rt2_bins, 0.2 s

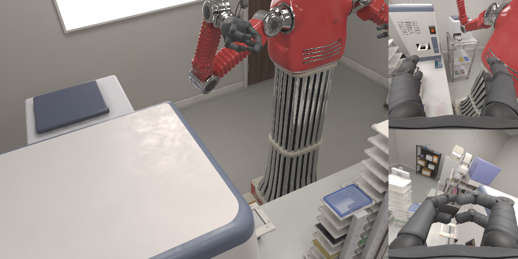R 415 -547 1628, 98 1 -18, 7 -93 37, 0, tips 1 0 146, 18 12 109, -18 11 108, -18 -11 108. L 353 94 1471, -21 -93 -29, -97 23 -1, 126, tips 18 74 147, 18 -74 147, -18 -74 147, -18 74 147. Camera 1167 -1024 2047, -74 26 -62, 40 91 -9

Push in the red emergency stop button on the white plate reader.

0 132 114 106 131 128 104 255 128 129 129 128 127 127 128 128 128 128 128 128 128 128 128 128 128 128 0 128 128 128 128 128 128 128 128 128 128 128 128
